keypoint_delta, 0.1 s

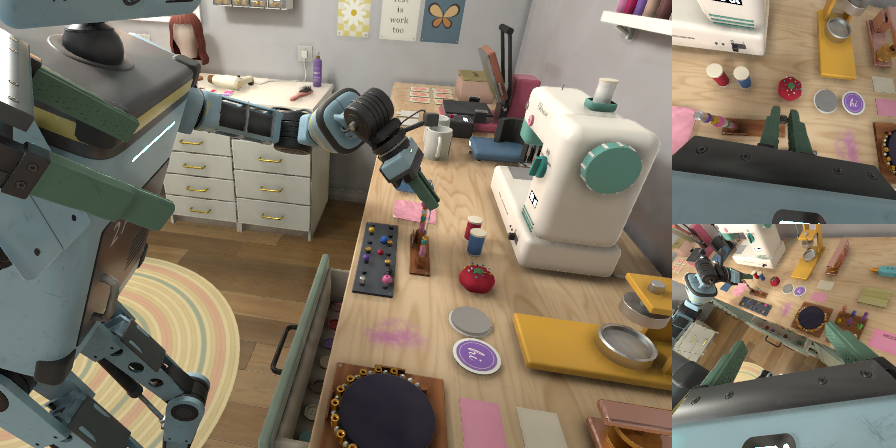R -140 119 281, 61 62 48, 50 17 -85, 110. L 203 365 730, 64 74 -18, -30 2 -96, 12. Base. Camera 529, 2 50 86, 100 -4 0

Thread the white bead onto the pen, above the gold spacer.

L500511501502500504499500496 B500500500
